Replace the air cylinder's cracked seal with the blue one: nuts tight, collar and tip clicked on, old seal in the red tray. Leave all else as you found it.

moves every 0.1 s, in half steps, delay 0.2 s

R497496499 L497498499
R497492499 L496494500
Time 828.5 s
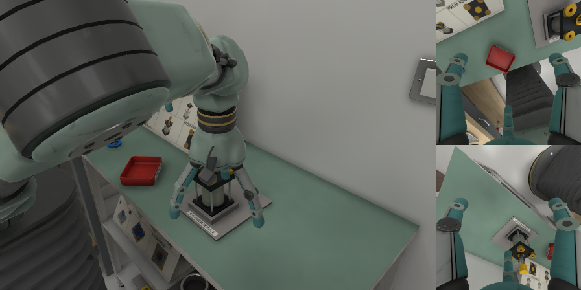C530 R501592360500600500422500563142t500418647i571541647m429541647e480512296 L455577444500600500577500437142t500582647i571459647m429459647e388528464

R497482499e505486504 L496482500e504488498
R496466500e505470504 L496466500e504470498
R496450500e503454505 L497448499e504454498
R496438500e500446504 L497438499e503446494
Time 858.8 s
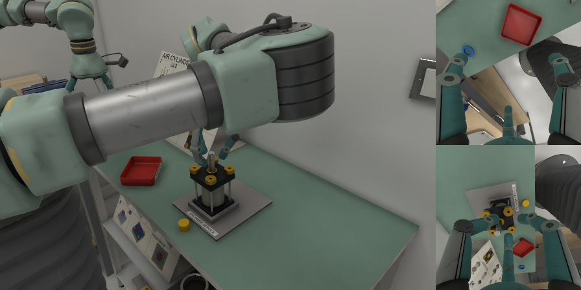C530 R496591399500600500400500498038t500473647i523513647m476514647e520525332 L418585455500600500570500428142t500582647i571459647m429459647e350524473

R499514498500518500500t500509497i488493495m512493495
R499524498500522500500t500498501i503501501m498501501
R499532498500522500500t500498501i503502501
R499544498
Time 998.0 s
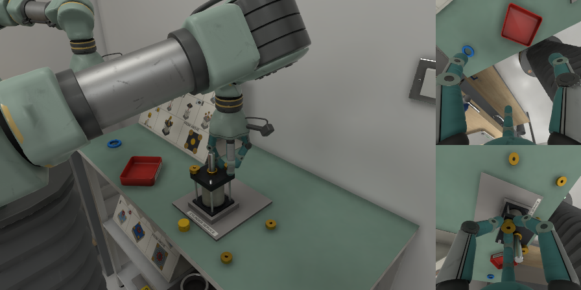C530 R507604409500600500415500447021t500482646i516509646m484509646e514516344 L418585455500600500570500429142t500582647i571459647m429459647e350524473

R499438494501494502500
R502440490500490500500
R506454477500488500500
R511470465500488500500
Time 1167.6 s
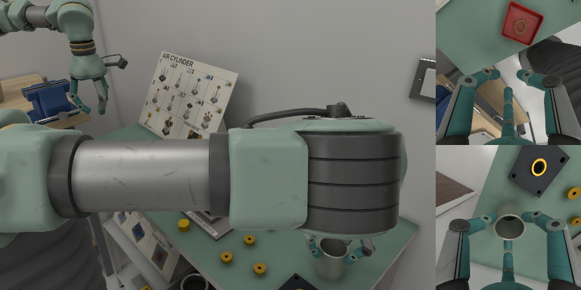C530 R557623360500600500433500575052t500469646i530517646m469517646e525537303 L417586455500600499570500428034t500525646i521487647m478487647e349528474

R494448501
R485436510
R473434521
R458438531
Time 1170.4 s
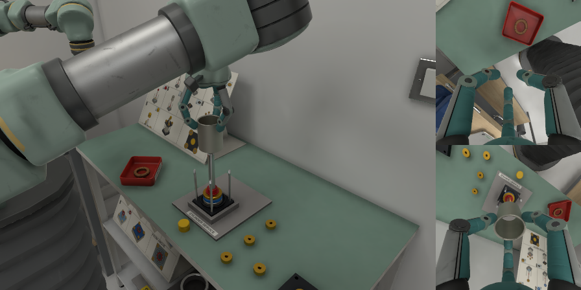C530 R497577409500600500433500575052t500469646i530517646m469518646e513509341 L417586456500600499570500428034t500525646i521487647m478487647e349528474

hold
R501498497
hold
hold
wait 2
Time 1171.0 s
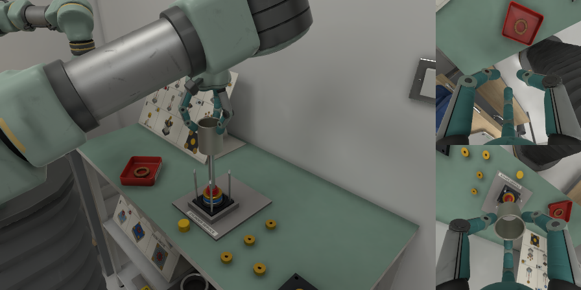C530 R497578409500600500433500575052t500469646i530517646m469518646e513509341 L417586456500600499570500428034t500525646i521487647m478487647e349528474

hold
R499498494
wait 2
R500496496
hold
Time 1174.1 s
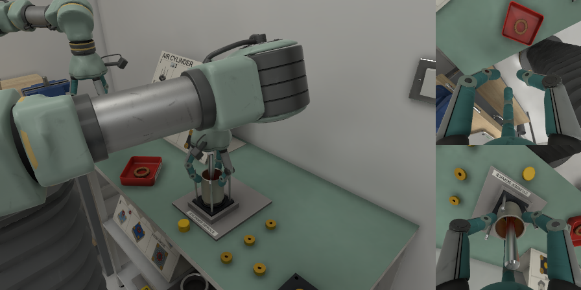C530 R497613409500600500433500575052t500468646i530517646m469518646e517532344 L417586456500600499570500428034t500525646i521487647m478487647e349528474

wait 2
R500500500
R502504504
R498508505
R495510503i488495497
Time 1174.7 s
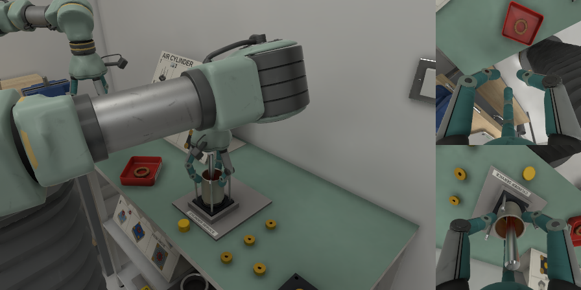C530 R497613409500600500433500575052t500468647i530517646m469518646e516532344 L417586456500600499570500428034t500525646i521487647m478487647e349528474

R492508497
R495504494
R495502491i487494496
R499500489
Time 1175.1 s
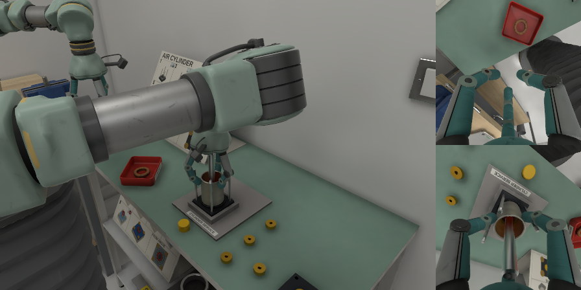C530 R496615409500600500433500575052t500468647i530517646m469518646e516533345 L417586456500600499570500428034t500525646i521487647m478487647e349528474

R502500490
R505500493
R505502497
R504502500
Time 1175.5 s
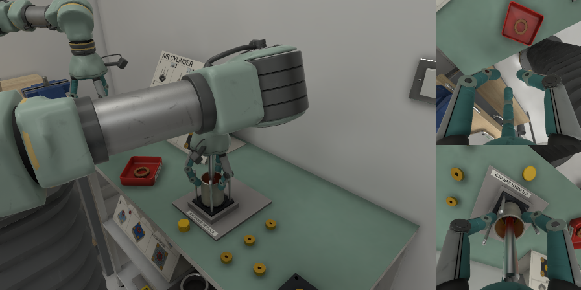C530 R497615409500600500433500574052t500468647i530517646m468518646e517533344 L417586456500600499570500428034t500525646i521487647m478487647e349528474

R504500503i489495497m512496497
R500498504
R498500501
R496500497e497494506
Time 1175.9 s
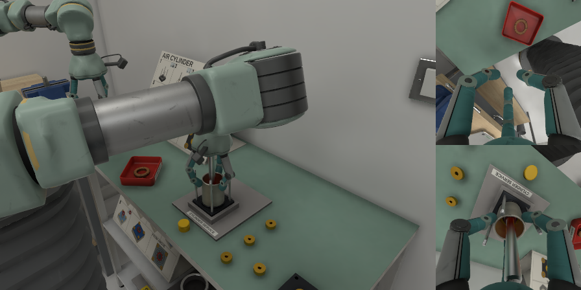C530 R497616409500600500433500575052t500469647i530517646m469518646e516534345 L417586456500600499570500428034t500525646i521487647m478487647e349528474

R497500495e497494506
Re498502505
hold
Rt501507498i487494496
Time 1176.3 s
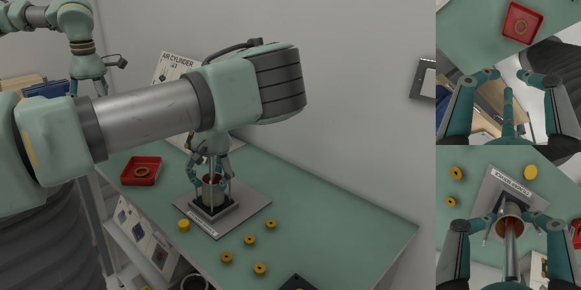C530 R497616409500600500433500575052t500469647i530517646m469518646e516533345 L417586456500600499570500428034t500525646i521487647m478487647e349529474

hold
Ri488495497
hold
Rt500505499i491496498m509496498
Rt500502499i497499499m503499499
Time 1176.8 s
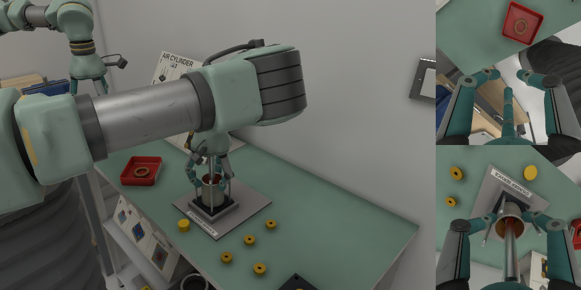C530 R497616409500600500433500575054t500468646i531518646m468519646e516533345 L417586456500600499570500428034t500525646i521487647m478487647e349528474

R498498496t500499500i501500500m499500500
R498496496t500498500i502501500m498501500
R499494498t500497500i502501500m497502500
R499484498t500496500i503502500m497502500
R499470498t500486500i510506500m490506500
R499444498t500479500i516510500m484509500
R501422497t500479500i516510500m484509500
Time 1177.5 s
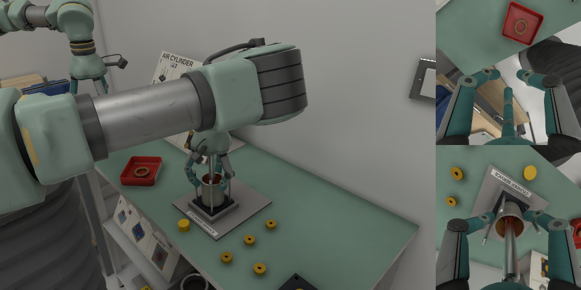C530 R497614409500600500433500574065t500462647i535520647m463521647e516532345 L417586456500600499570500428034t500525646i521487647m478487647e349528474

R500408496m490505500
R499404494m496502500
R505416484
R515434472
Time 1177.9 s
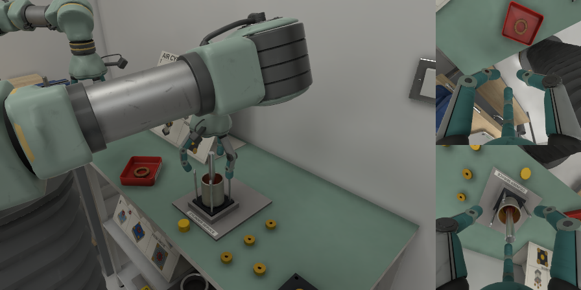C530 R497600409500600500433500575102t500441647i551529647m449529647e516523343 L417586456500600499570500428034t500525646i521487647m478487647e349528474

R527468452
R536498439
R542524429
R543538423
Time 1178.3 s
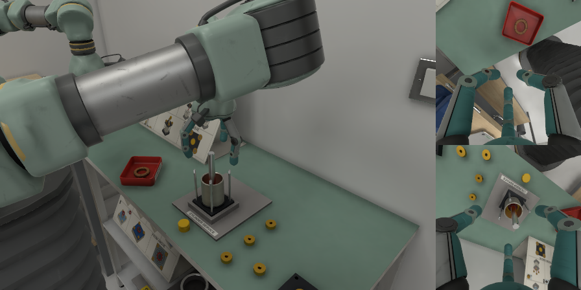C530 R501592402500600500433500575102t500441647i551530647m449529647e518518335 L416586456500600499570500428034t500525646i521487647m478487647e349528474

R548548414e521524424
R554554404
R557556398
R561556396 L499496498
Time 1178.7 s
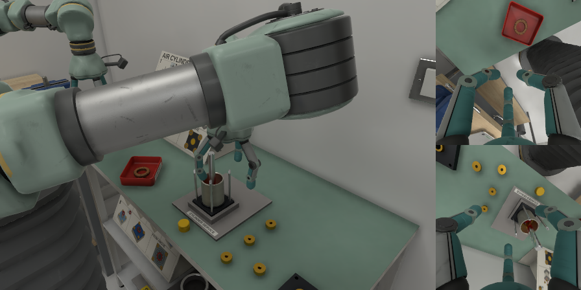C530 R510601388500600500433500574102t500441647i551530647m449529647e523522320 L417586456500600499570500428034t500525646i521487647m478487647e349528474

R561558396
R560560394
R558560395
R559558397
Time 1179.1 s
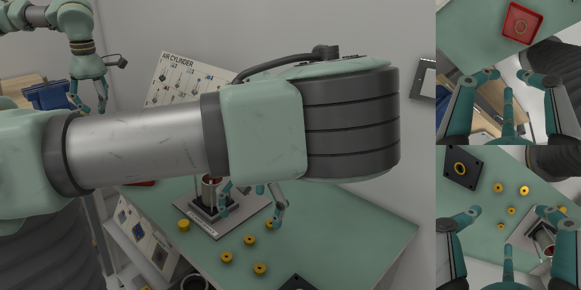C530 R521611370500600500433500575102t500441647i551530647m449529647e525529303 L417586456500600499570500428034t500525646i521487647m478487647e349528474

R555554403e492526428
R549548413e490522438
R541540427e491518453
R533532442e492512468
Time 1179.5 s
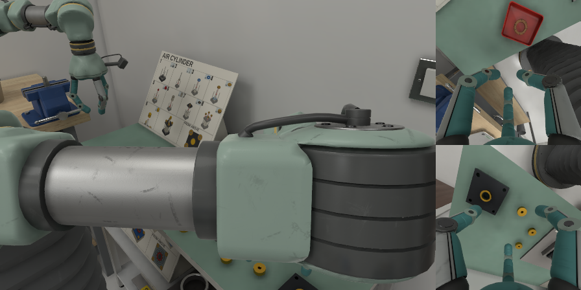C530 R533623351500600500433500574102t500441647i551530647m449529647e523534288 L417586455500600499570500428034t500525646i521487647m478487647e349528474

R522520459e495508478
R512512476
R505502488
R502500495
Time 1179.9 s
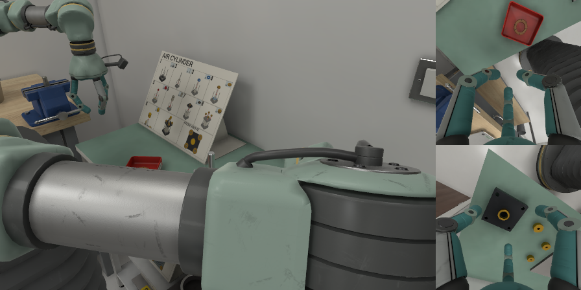C530 R537626344500600500433500574102t500441647i551530647m449529647e522536282 L417586456500600499570500428034t500525646i521487647m478487647e349528474

R499498498
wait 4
R496496502
hold
hold
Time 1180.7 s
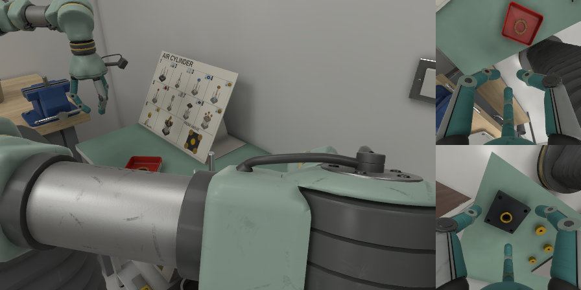C530 R537627344500600500433500575102t500441647i551530647m449529647e522536282 L417586456500600499570500428034t500525646i521487647m478487647e349528474

hold
R497504499
R496512500
R496526500
R496534502
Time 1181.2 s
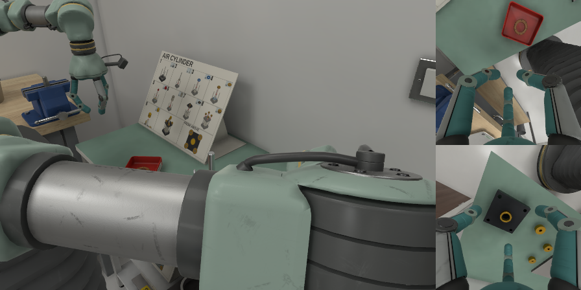C530 R537627344500600500433500575102t500441647i551530647m449529647e522536282 L417586456500600499570500428034t500525646i521487647m478487647e349528474

R496538500
R497532499
R497522499
R499514498
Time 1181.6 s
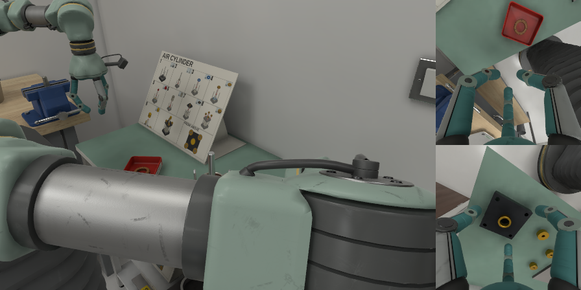C530 R536634344500600500433500574102t500441647i551530647m449529647e522540284 L417586456500600499570500428034t500525646i521487647m478487647e349528474

hold
R497502499
hold
R497498499500498500500
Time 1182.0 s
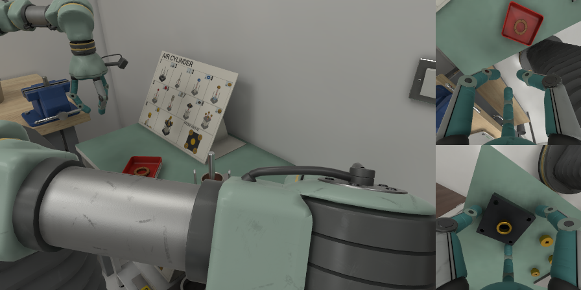C530 R537637344500600500433500575102t500441647i551530647m449529647e523541285 L417586456500600499570500428034t500525646i521487647m478487647e349528474

hold
hold
hold
Rt500508500i496497500m504498500
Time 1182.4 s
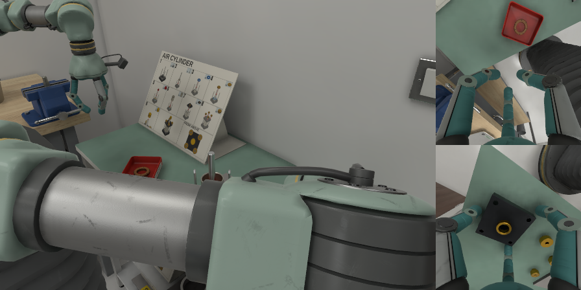C530 R536637344500600500433500574102t500441647i551530647m449529647e523541285 L417586456500600499570500428034t500525646i521487647m478487647e349528474

hold
Rt500506500i496497500m504498500
Rt500496500i495498500m504498500
Ri495498500m504498500
Ri495498500m504498500
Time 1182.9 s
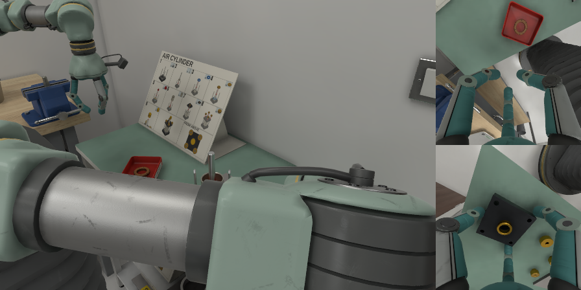C530 R537637344500600500433500574092t500446647i547527646m453527647e523541285 L417586456500600499570500428034t500525646i521487647m478487647e349528474

Rt500501500i499499500m501500500
Rt500507500i492496500m507496500
Rt500515499i483490498m517490498
Rt500520497i474485494m526485494
Rt500519497i473485493m527485493
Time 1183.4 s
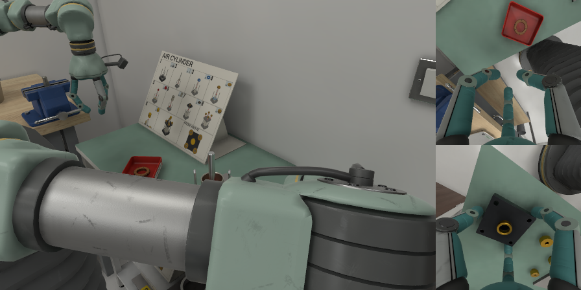C530 R536637344500600500433500574089t500447647i545525647m455526647e523541285 L417586456500600499570500428034t500525646i521487647m478487647e349528474

Ri473487494m527487494
Rt500515498i472489494m527489494
R497494499i472490494
R497492499m528490494
R498488501
R498480501
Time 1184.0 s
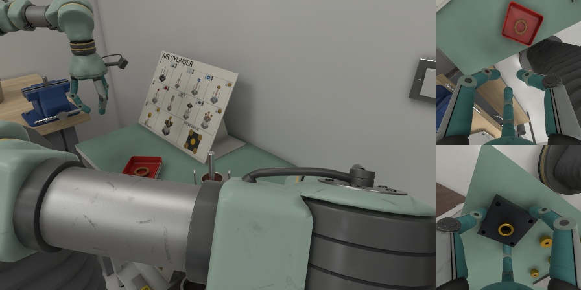C530 R536637344500600500433500574082t500451646i544522646m456522646e523541285 L417586456500600499570500428034t500525646i521487647m478487647e349528474

R498472501
R494458505i471490494m528490494
R488444515
R479436529
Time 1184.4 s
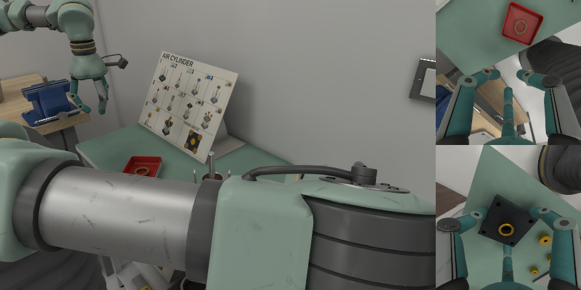C530 R537634344500600500433500574082t500452646i544522646m456523646e522539284 L417586456500600499570500428034t500525646i521487647m478487647e349528474

R474438541i470491493m529491494
R468444551e508470541
R464450557
R460450566
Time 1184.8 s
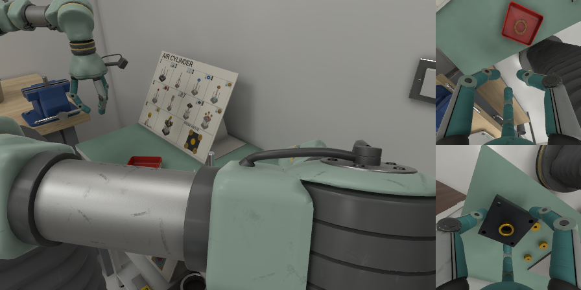C530 R533624350500600500433500574082t500452646i544523646m456523646e523535287 L417586455500600499570500428034t500525646i521487647m478487647e349528474

R453444574500502500500
R445438585
R442436591t500512498i470491494m530491494
R441434594
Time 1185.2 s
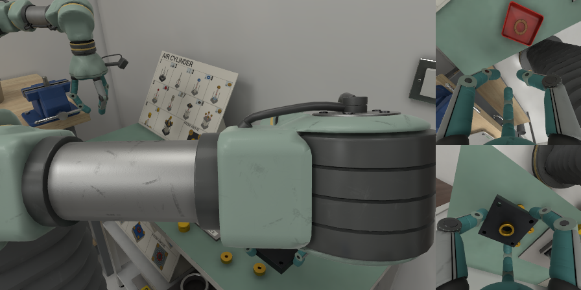C530 R525614364500600500433500575082t500453646i543523646m456524646e524530297 L417586456500600499570500428034t500525646i521487647m478487647e349529474

R442434596
R441434594
R443434593e485464600
R444436588t500511499i469491493m531491494e480464596
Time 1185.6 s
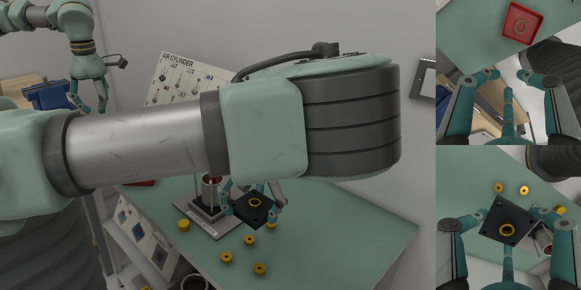C530 R516604379500600500433500575082t500453646i544524647m456524646e524524313 L417586456500600499570500428034t500525646i521487647m478487647e349529474

R450442581e477466586
R457452568
R465458554i470491493m531491493
R470464545t500510498m531492493
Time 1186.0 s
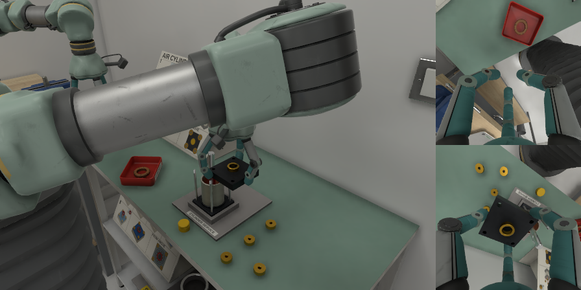C530 R506594394500600500433500575082t500453647i543524647m456525647e520518328 L417586456500600499570500428034t500525646i521487647m478487647e349529474

R472468542i470492493
R474472541500502500500
R473476543t500509499
R477488537m530492494
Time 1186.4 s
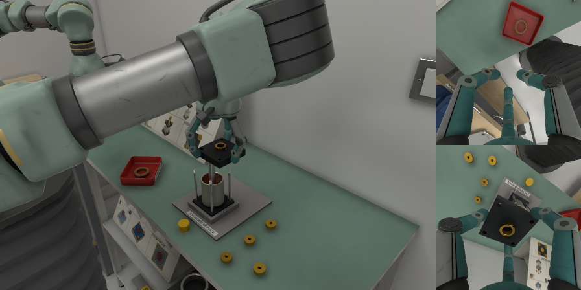C530 R501589403500600500434500575082t500454646i544525646m456525647e517515337 L417586456500600499570500428034t500525646i521487647m478487647e349528474

R480508526
R489522513
R496522505502500499500t500508499m531492494
R499514498i470493494
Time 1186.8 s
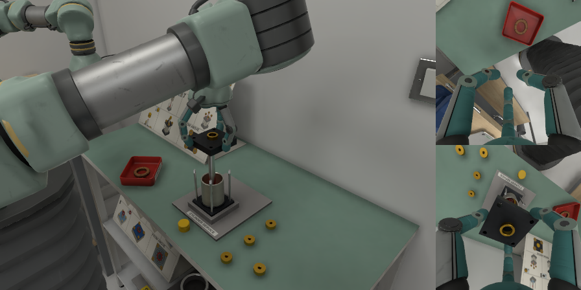C530 R497588410500600499434500575082t500454646i543525646m456525647e514516343 L417586456500600499570500428034t500525646i521487647m478487647e349528474

R500506496m531493494
R500500496i469493493m531493493
hold
Rt500507499
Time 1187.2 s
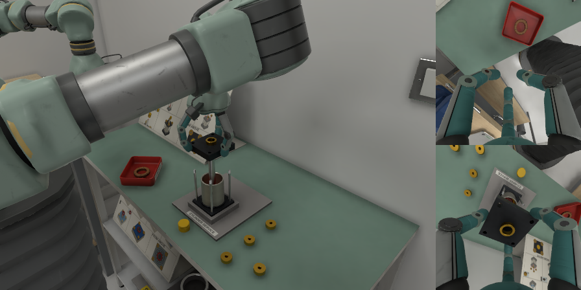C530 R497591410500600500434500575082t500454646i544525647m456526647e515517343 L417586456500600499570500428034t500525646i521487647m478487647e349529474

Ri469493493
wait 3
Rt500506499i469494493m531494493
R500496496
hold
hold
R500496496
hold
hold
R498498496
hold
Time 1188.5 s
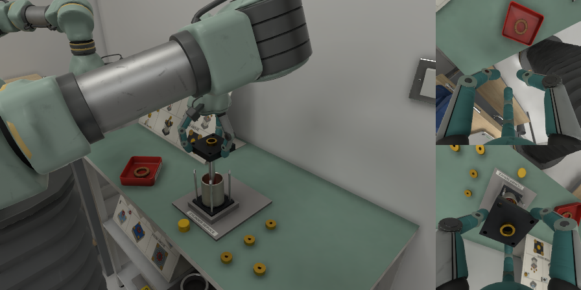C530 R497591410500600500434500575083t500454646i543525647m456526647e515517343 L417586456500600499570500428034t500525646i521487647m478487647e349529474

R498500496500498500500
R498502496
R498504496
R496506497
R498506496
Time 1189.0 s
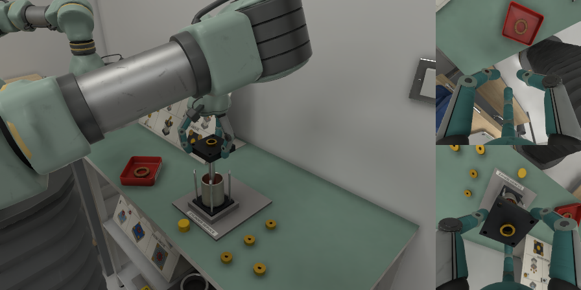C530 R497592410500600500433500575083t500454646i543525647m456526647e515518343 L417586456500600499570500428034t500525646i521487647m478487647e349529474

R498506496
R498504496
R498502496
R498500496
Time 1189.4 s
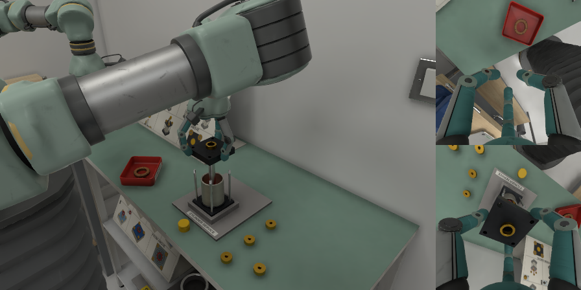C530 R496594410500600500433500575083t500454646i543525647m456526647e515519343 L417586456500600499570500428034t500525646i521487647m478487647e349529474

hold
R501498497
hold
hold
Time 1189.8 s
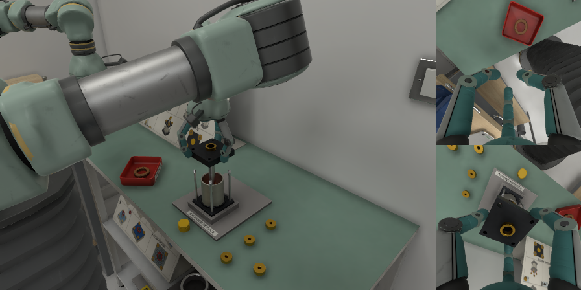C530 R496595410500600500433500575083t500454646i543525647m456526647e515520343 L417586456500600499570500428034t500525646i521487647m478487647e349529474

hold
R498500496
R498508496
R498522496
R499532498
R499534498
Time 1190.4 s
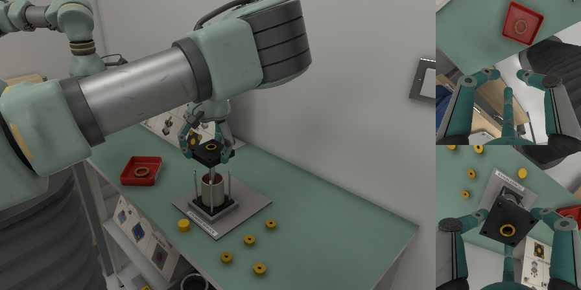C530 R496596410500600500433500575083t500454646i543525647m456526647e515521343 L417586456500600499570500428034t500525646i521487647m478487647e349529474

R498530496
R498520496
R500512496
R500506496
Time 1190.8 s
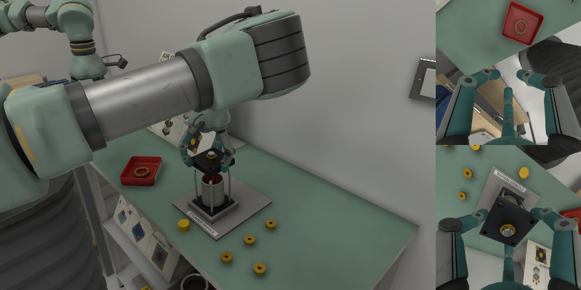C530 R496603410500600500433500575083t500454646i543525647m456526647e516525344 L417586456500600499570500428034t500525646i521487647m478487647e349529474

hold
hold
R499496498
hold
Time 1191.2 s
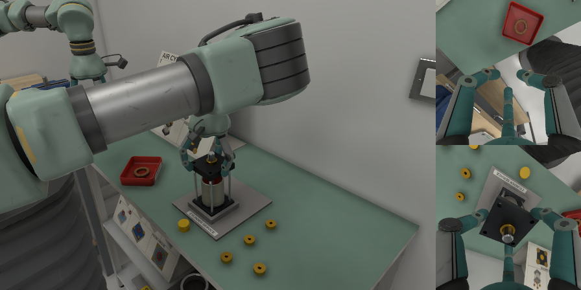C530 R496604410500600500433500575083t500454646i543525647m456526647e516526344 L417586456500600499570500428034t500525646i521487647m478487647e349529474

hold
R499498498t500503499i474495495m526495495
Rt500501500i478496497m522496497
R501502497t500500501i481497497m519497497
R501504497t500499500i483497498m517497498
R501506497i484497498m516497498
R499508498t500499500i485498499m515498499
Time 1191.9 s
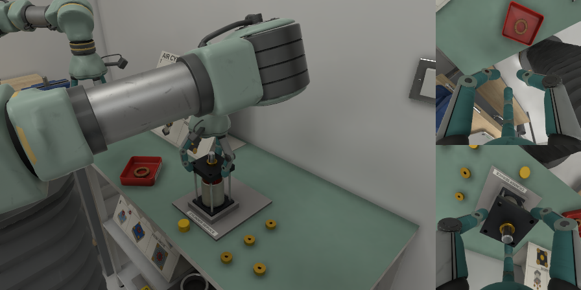C530 R496605410500600500433500575084t500452647i544526647m456526647e516526344 L417586456500600499570500428034t500525646i521487647m478487647e349529474

R499510498t500502500i488493499m511493499
R498512496i489493499
R500516496m511494499
R500518496i489496499m511497499
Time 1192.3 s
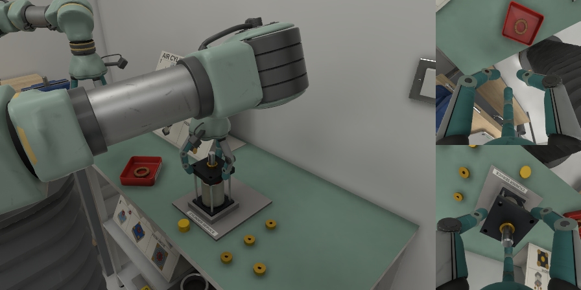C530 R496607410500600500433500575084t500452647i544524647m455525647e516528345 L417586456500600499570500428034t500525646i521487647m478487647e349529474

R500518496i489497499
R501514497t500502500m510497499
R501508497
R501504497
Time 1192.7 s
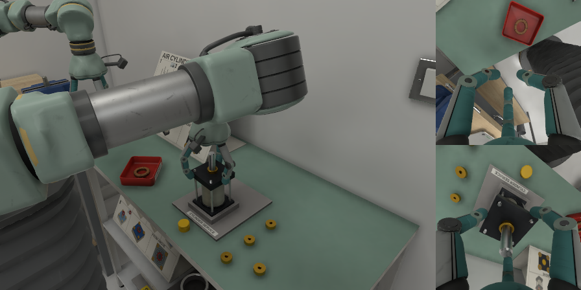C530 R496611410500600500433500574084t500451647i545524647m455524647e516530345 L417586456500600499570500428034t500525646i521487647m478487647e349529474

Ri489497499
hold
R500500496
Ri489498499
hold
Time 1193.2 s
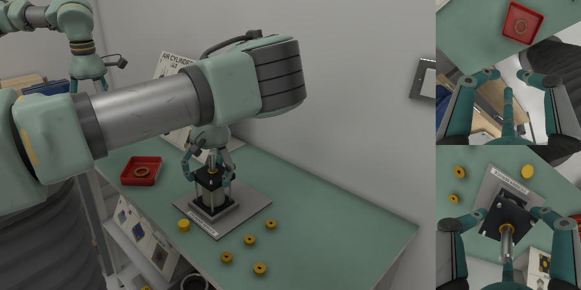C530 R496612410500600500433500574084t500451647i544524647m455524647e516531345 L417586456500600499570500428034t500525646i521487647m478487647e349529474

Rt500501500
hold
R499502498i492498500m508498500
R499500498i497499500m503499500
Rt500499500i501500500m499500500
R500498496t500498500i502501500m498501500
R499494498t500496500i503502500m497502500
R499484498t500495500i503503500m497503500
R499470498t500491500i505504500m494504500
R498448496m496503500
